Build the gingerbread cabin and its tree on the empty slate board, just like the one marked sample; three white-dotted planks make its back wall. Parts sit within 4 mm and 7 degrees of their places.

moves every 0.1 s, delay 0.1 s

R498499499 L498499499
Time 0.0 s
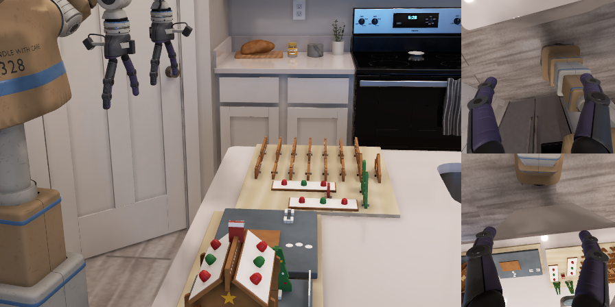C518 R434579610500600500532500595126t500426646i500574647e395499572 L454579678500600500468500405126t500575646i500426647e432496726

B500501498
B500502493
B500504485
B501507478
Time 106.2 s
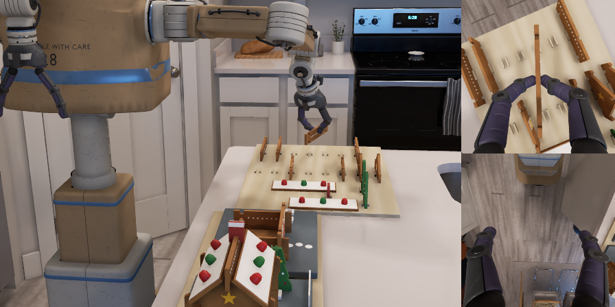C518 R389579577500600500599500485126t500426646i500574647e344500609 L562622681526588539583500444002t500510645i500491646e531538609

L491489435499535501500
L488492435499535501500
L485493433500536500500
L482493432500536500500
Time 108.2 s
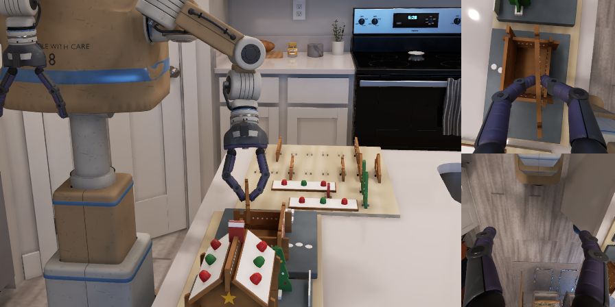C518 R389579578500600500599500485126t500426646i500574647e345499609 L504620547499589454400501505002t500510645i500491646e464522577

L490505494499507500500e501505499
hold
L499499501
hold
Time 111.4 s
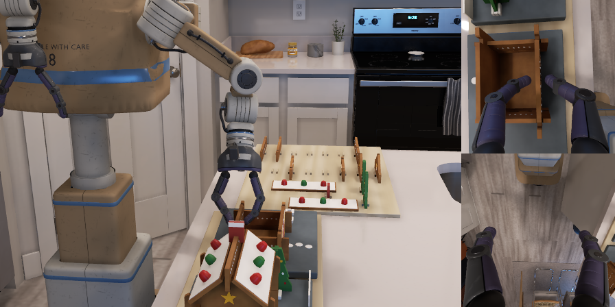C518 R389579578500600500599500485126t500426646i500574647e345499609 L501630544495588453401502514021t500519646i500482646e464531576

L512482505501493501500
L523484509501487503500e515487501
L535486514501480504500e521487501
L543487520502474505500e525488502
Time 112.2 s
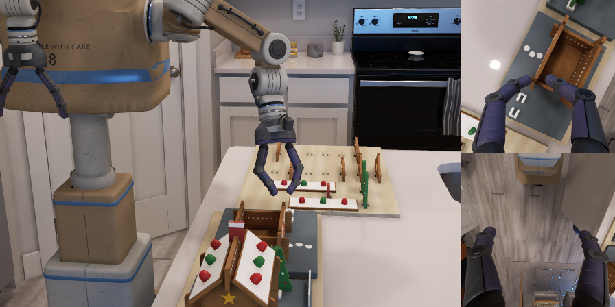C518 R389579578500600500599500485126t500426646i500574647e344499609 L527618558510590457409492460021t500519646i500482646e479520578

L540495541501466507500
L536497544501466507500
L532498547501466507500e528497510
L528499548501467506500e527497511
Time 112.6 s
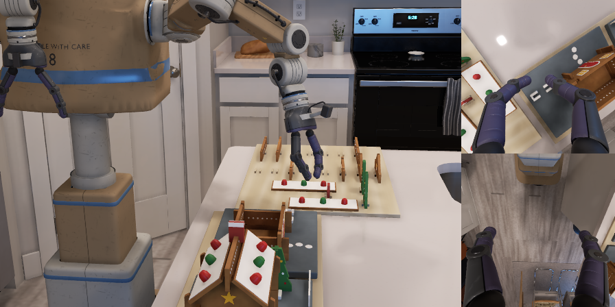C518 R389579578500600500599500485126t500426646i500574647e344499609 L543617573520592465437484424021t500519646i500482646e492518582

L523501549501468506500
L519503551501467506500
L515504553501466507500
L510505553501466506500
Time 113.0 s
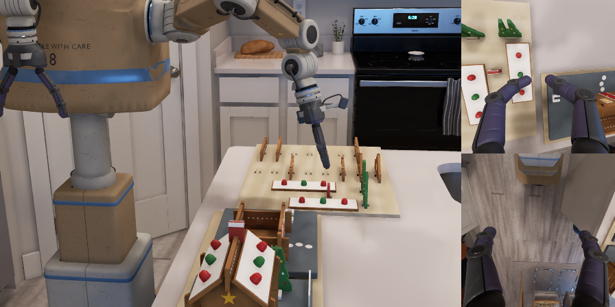C518 R389579578500600500599500485126t500426646i500574647e344499609 L555618598525594479490481402021t500519646i500482646e504517588

L506506554501467506500
L502507554501467506500
L498508555501466506500
L493509554502467506500
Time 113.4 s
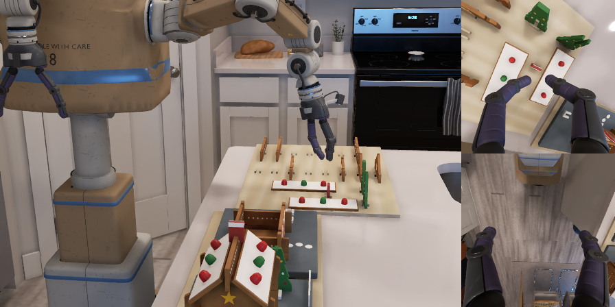C518 R389579578500600500599500485126t500426646i500574647e344499609 L557622622523597492542483411021t500519646i500482646e515520595

L489510554503467506500
L485511552503467506500
L481511549503468506500
L479510545504471505500
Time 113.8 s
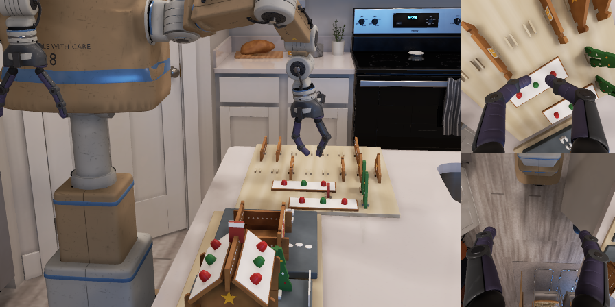C518 R389579578500600500599500485126t500426646i500574647e344499609 L552627646514599504582491443021t500519646i500482646e525524604

L481510538504476504500
L484509527503482503500
L488508518502487502500
L493505510501493501500
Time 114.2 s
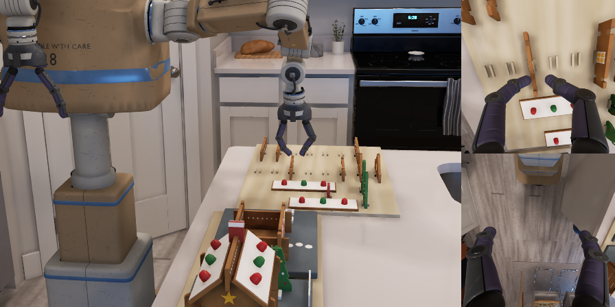C518 R389579578500600500599500485126t500426646i500574647e344499609 L543632662504599513597498478021t500519646i500482646e531529612

L497501505
hold
L499498501500500500500
hold
L499501501
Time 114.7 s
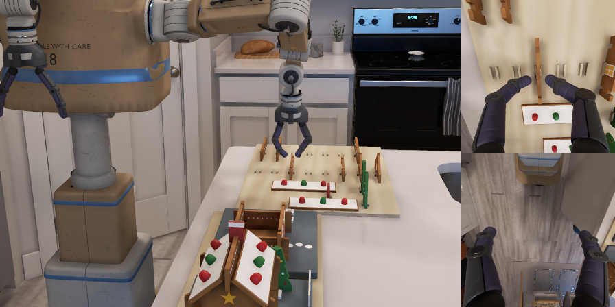C518 R389579578500600500599500485126t500426646i500574647e344499609 L541634664503599514599500484021t500519646i500482646e532530613

L500505501
L500508501
L500510501
L500510501
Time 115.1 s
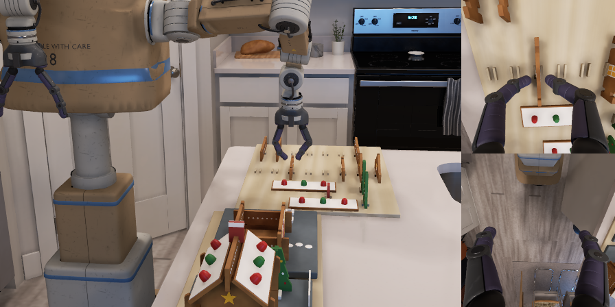C518 R389579578500600500599500485126t500426646i500574647e344499609 L542636664502599514599500484021t500519646i500482646e533531614

L499508501
L498505501
hold
hold
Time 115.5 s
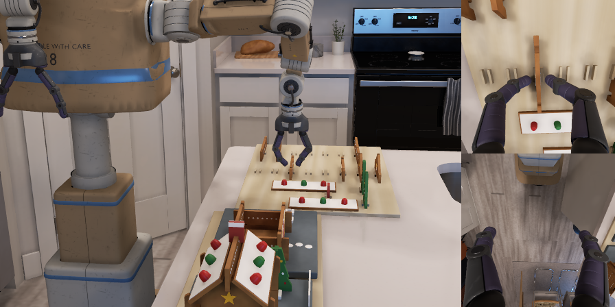C518 R389579578500600500599500485126t500426646i500574647e344499609 L542641664502599514599500484021t500519646i500482646e534533616

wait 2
Lt500496500i500505500
hold
Lt500496500i500505500
Lt500496500i500505500
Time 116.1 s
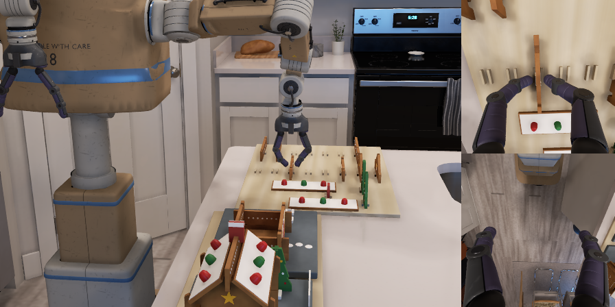C518 R389579578500600500599500485126t500426646i500574647e344499609 L542641664503599514599500484015t500516646i500485647e534533616

Lt500496500i500505500
Lt500496500i500505500
Lt500496500i500505500
Lt500499500i500502499
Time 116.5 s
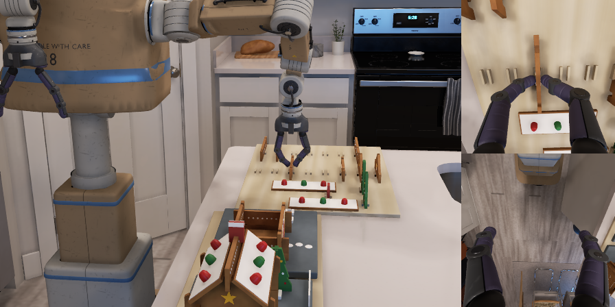C518 R389579578500600500599500485126t500426646i500574647e344499609 L542641664503599514599500484006t500512646i500489647e534533616

Lt500497498i500507496
Lt500494496i500511494
Lt500492496i500512494
L499494502i500511495
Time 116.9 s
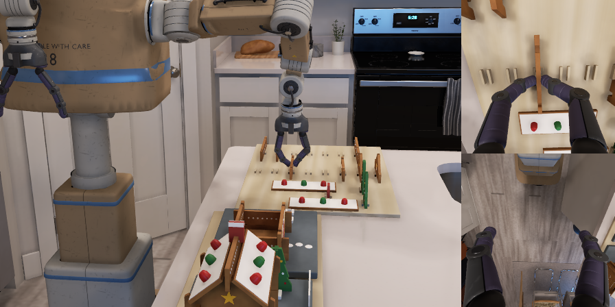C518 R389579578500600500599500485126t500426646i500574647e344499609 L542641664503599514599500484003t500511645i500491646e534533616

L499490502
L499486501
L499484501
L499486501
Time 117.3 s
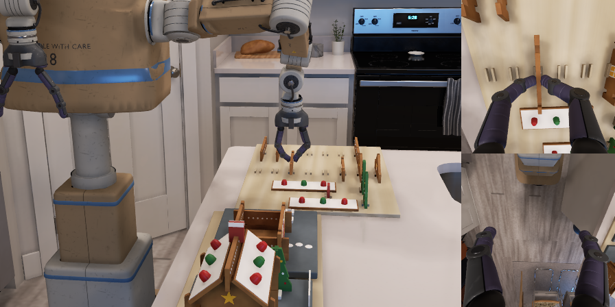C518 R389579578500600500599500485126t500426646i500574647e344499609 L542636664503599514599499484002t500510645i500492646e533531614

L499489501
L499493501
hold
L499498502
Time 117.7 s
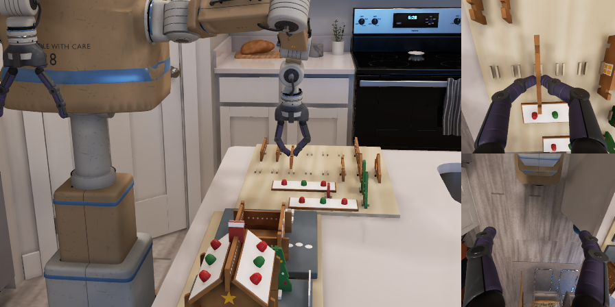C518 R389579578500600500599500485126t500426646i500574647e344499609 L542633664503599514599500484002t500510645i500492646e532530613

hold
L499497500
L498492496500502501500
L495486489500505501500
L490482475500511500500e480484478
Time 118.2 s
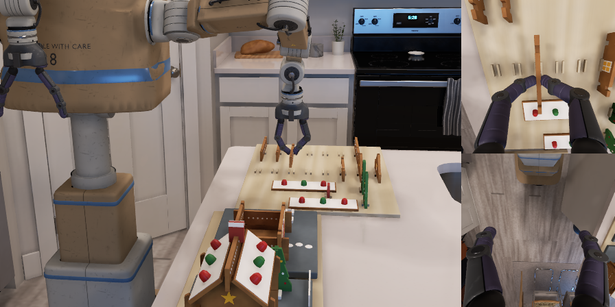C518 R389579578500600500599500485126t500426646i500574647e344499609 L541631663502599514598501482002t500510645i500492646e531529611

L486482460500518500500
L482484447500523500500
L479485437500528500500
L478487432500530500500
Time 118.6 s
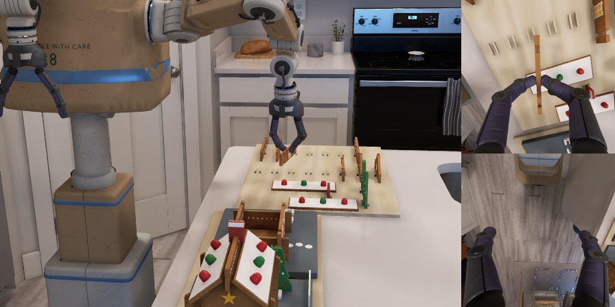C518 R389579578500600500599500485126t500426646i500574647e344499609 L536624642507599513589500454002t500510645i500492646e518521597

L477489431500530500500
L477491431500531501500
L478492430499531501500
L478493430499531500500e445494494
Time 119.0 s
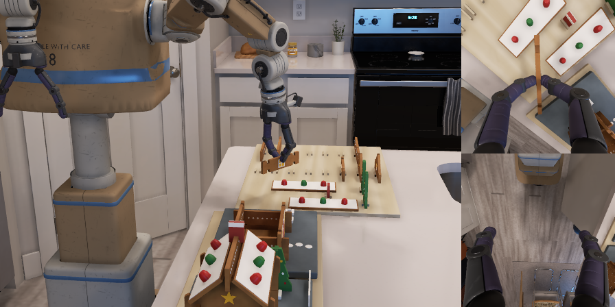C518 R389579578500600500599500485126t500426646i500574647e344499609 L527620610511599509558501418002t500510645i500492646e488515582

L478494431499530500500e454496498
L478494432499530500500e464500500
L479495435499529500500e473504500
L481496444499525500500e484505500
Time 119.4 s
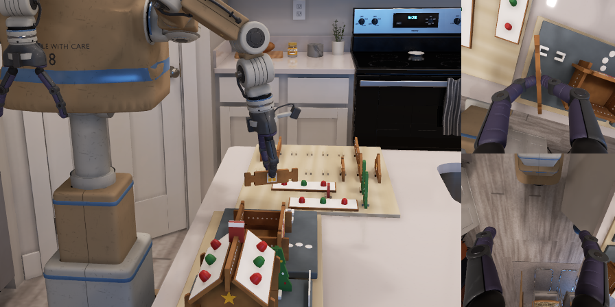C518 R389579578500600500599500485126t500426646i500574647e345499609 L519618579515599503515501401002t500510645i500492646e467514580

L484497452499521500500
L490498468499514500500
L493499480499509500500
L496499491499505500500
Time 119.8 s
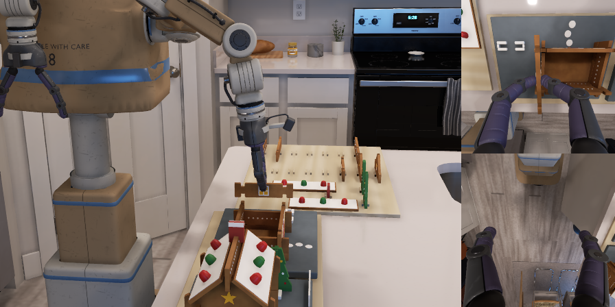C518 R389579578500600500599500485126t500426646i500574647e345499609 L514618560515599499487501401002t500510645i500492646e462516579

hold
hold
hold
hold
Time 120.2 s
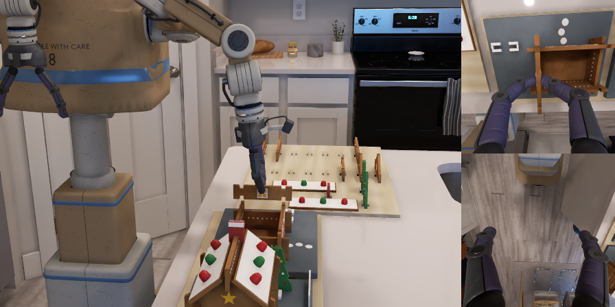C518 R389579578500600500599500485126t500426646i500574647e344499609 L513618558515599498484501401002t500510645i500492646e461516579

hold
hold
hold
L500497502
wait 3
L498500502500500499500
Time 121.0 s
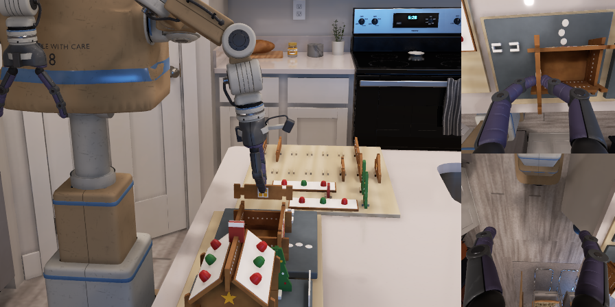C518 R389579578500600500599500485126t500426646i500574647e345499609 L514617558515599498485501401002t500510645i500492646e461516579

L498502502
L498503502501500499500
L498503502
L499503502500500499500
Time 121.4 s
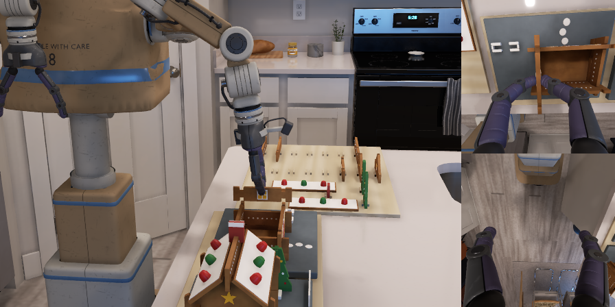C518 R389579578500600500599500485126t500426646i500574647e345499609 L513619558516599499485502401002t500510645i500492646e461517579

L499504502
L499504502
L499504502
L499504502
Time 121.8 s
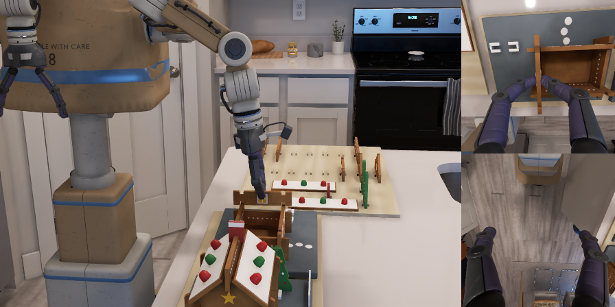C518 R389579578500600500599500485126t500426646i500574647e345499609 L513621558517599499485502401002t500510645i500492646e460519578

L499504501
L499504501
L499504501
hold
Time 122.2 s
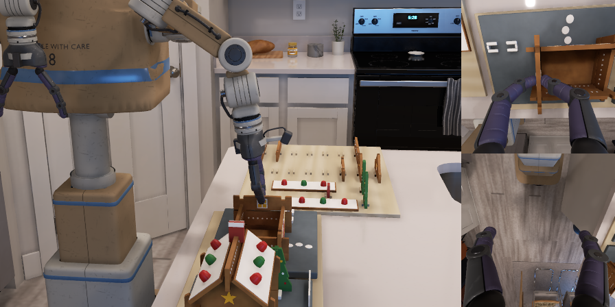C518 R389579578500600500599500485126t500426646i500574647e345499609 L513624558516599499485502401002t500510645i500492646e461521578

L499499502
hold
Li500510496
Lt500494498i500508497
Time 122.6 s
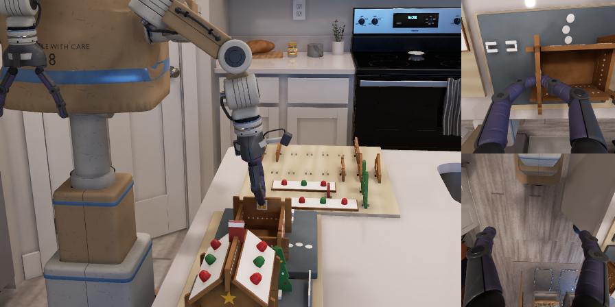C518 R389579578500600500599500485126t500426646i500574647e344499609 L513625558516599499485502401002t500510645i500491646e461522578

Lt500498499i500503499
Lt500501500i500499500
Lt500503500i500497500
Lt500505500i500495500
Lt500508500i500491500
Lt500505500i500493500
Lt500502501
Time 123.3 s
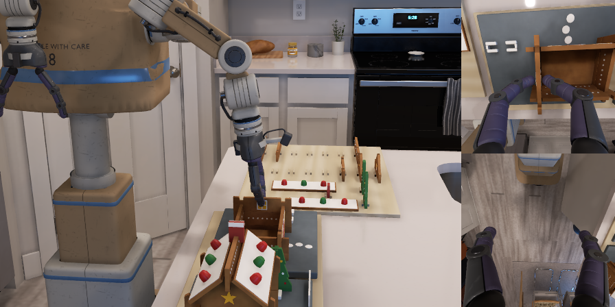C518 R389579578500600500599500485126t500426646i500574647e345499609 L513625558516599499485502401014t500516645i500486646e461522578

L499497502t500500501
L499491502
L501483503500498500500
L507481513500494500500
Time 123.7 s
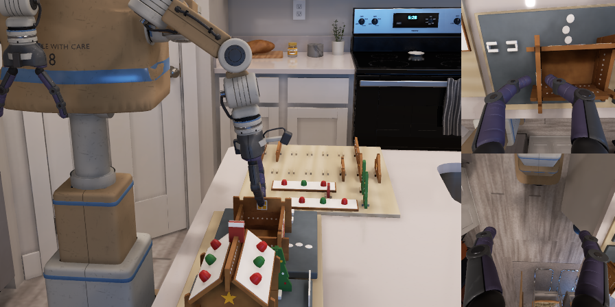C518 R389579578500600500599500485126t500426646i500574647e345499609 L513623558517599499485502401020t500519646i500482646e460521578

L515483524500489500500
L526487537500483500500e520487502
L534490549500477500500
L539492556500473501500
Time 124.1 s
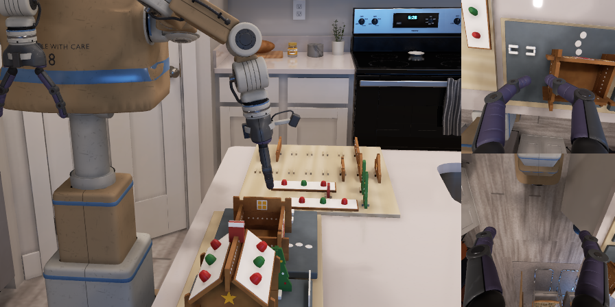C518 R389579578500600500599500485126t500426646i500574647e345499609 L518617566516599501497502400021t500519646i500482646e465515579

L542494560500471501500
L543497562500471500500
L542498562500471500500e555499511
L543500562500470500500e559501517
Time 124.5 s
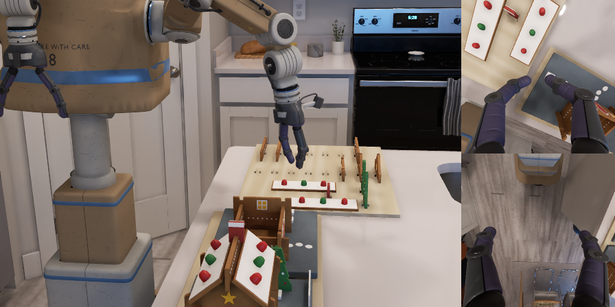C518 R389579578500600500599500485126t500426646i500574647e344499609 L537615595513599507543501410021t500519646i500482646e484512582

L544503563500470499500e560506523
L543505562500471499500
L541507560500471500500
L541511560499471499500
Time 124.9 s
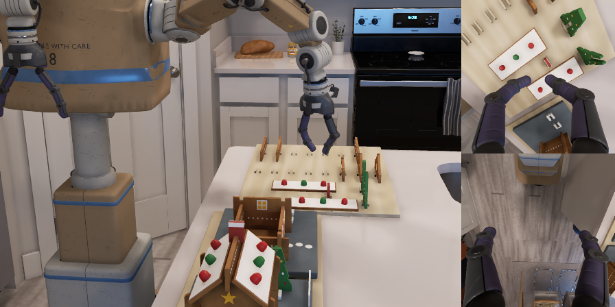C518 R389579578500600500599500485126t500426646i500574647e344499609 L556617622508599512578501438021t500519646i500482646e510514593

L539515556499474499500
L532519548500478499500
L525521538500482499500
L515519522500489499500
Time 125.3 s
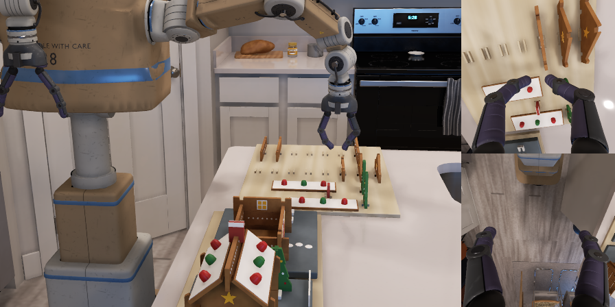C518 R389579578500600500599500485126t500426646i500574647e344499609 L572624648502599514596501474021t500519646i500482646e531523613

L506515510500496498500
L502508503500499498500
hold
L499499501
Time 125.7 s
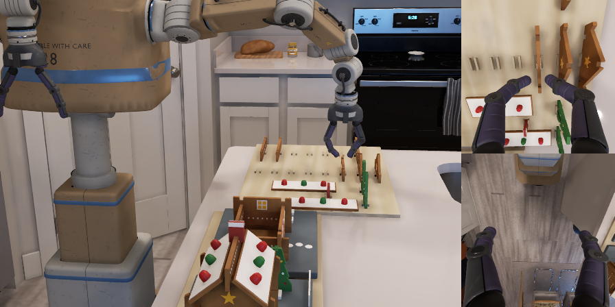C518 R389579578500600500599500485126t500426646i500574647e344499609 L576631654502599514599500484021t500519646i500482646e536528621

hold
hold
hold
hold
